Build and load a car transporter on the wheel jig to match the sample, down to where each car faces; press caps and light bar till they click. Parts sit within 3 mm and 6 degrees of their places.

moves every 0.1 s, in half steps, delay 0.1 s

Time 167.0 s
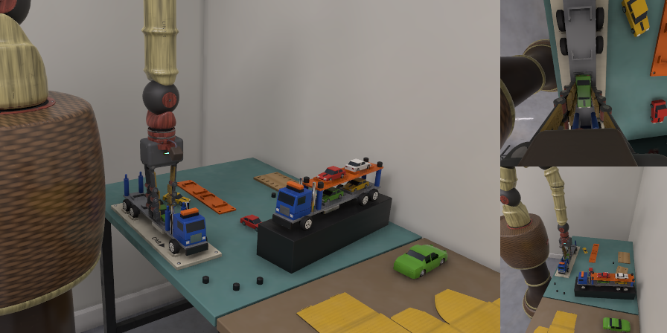C520 R452630530500600500580500560030e444457523

R500500498500500500518
hold
hold
hold
hold
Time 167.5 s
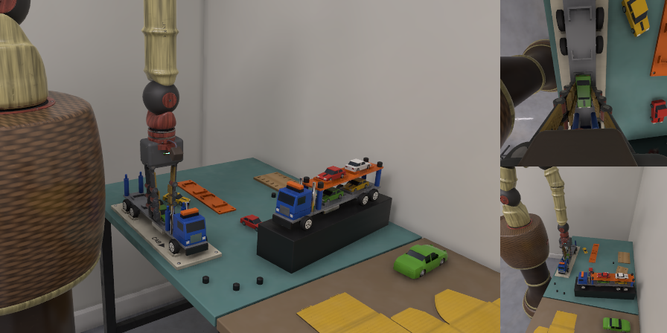C520 R452630530500600500580500560031e444457523

hold
R498496498
hold
R500494498
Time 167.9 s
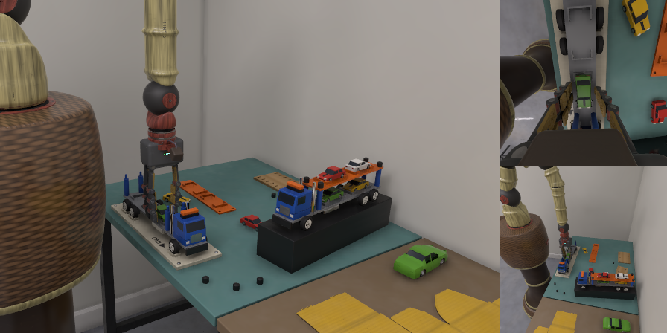C520 R452630530500600500580500560048e444457523

R500484498
R498472500
R498456502
R498448508500498500500
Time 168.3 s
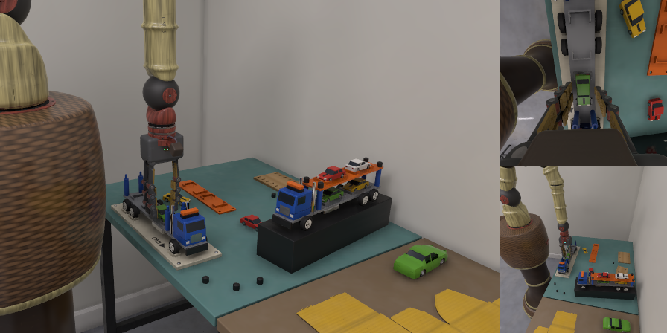C520 R452627530500600500580500560048e443454522

R503448530502492500500
R500458554500486502500
R501476582500476502500
R501494600500464500500
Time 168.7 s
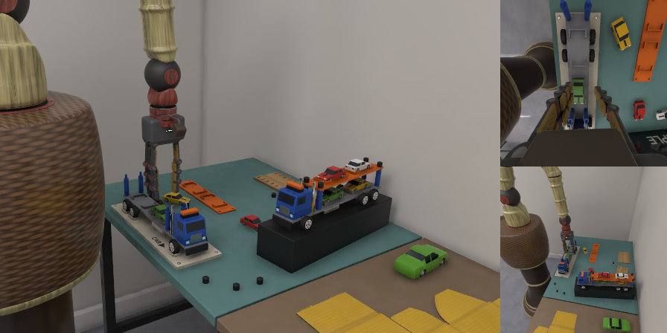C520 R452618536500600500577500564048e437446522

R500510612500458500500
R500516612502456500500
R501520604502460500500
R499524590504466500500
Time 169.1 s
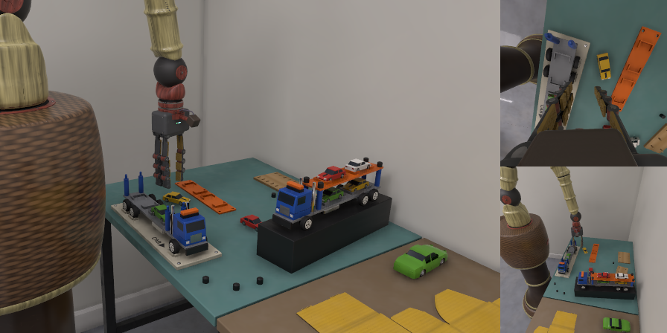C520 R453619558500600499557501582048e434450534

R500524572504476500500
R500524554502486500500
R501522534502494500500
R501520518
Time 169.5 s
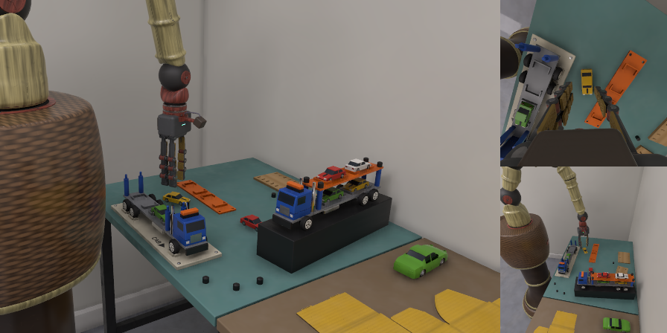C520 R453625574500600499541501591048e432458543

R500510504
R500502498502500500500
hold
hold
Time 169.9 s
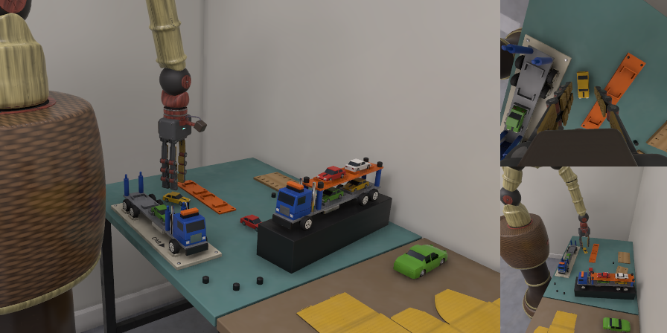C520 R453628577500600500540500592048e433461545

hold
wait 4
R500508496
R500520496
R500536496
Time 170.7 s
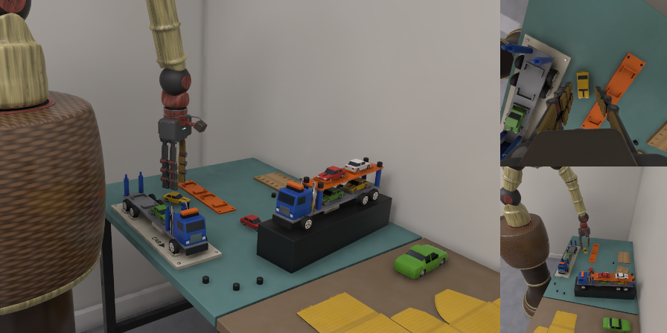C520 R453628577500600500540500592048e433461545

R502542498
R500540496
R500528496
R498512496
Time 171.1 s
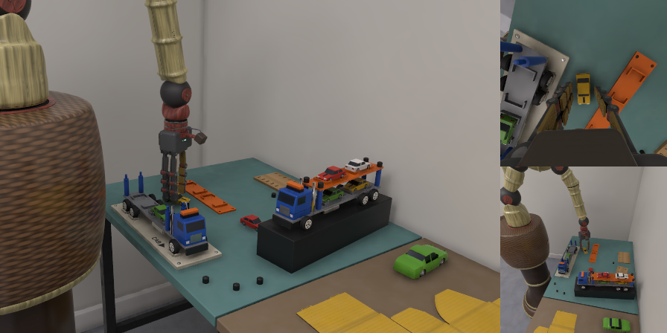C520 R453637577500600500540500592048e435469548

hold
R500496498
hold
R500498498500500502473
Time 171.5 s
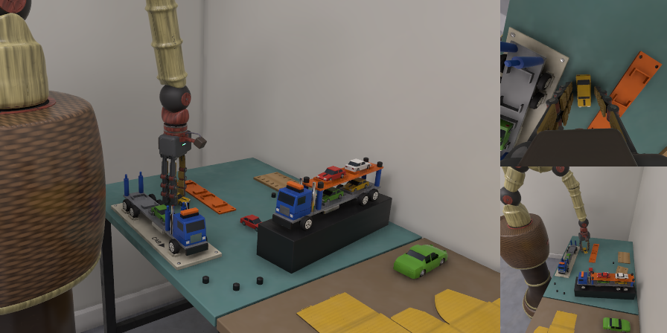C520 R453639577500600500540500592048e435470549

hold
R500496498
hold
hold
